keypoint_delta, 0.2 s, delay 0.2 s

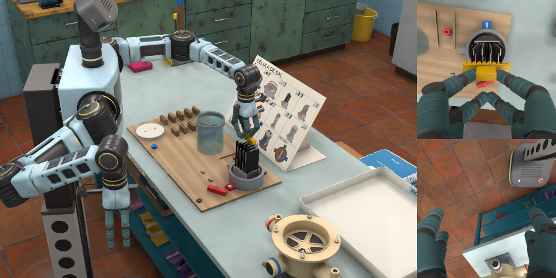R -223 930 1062, 0 100 0, -10 0 100, 112, tips 19 -66 131, 19 66 131, -19 66 131, -19 -66 131. L 128 1018 1654, 0 100 0, 60 0 -80, 21, tips 18 18 130, 19 -19 131, -19 -3 130, -19 7 130. Base. Camera 1248, 0 53 85, 100 0 0

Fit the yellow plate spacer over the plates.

R500500500t500500500i500500500m500500500r500500500 L500504500493500511510500487t500485495i500523490m500522486r500478487 B500500500
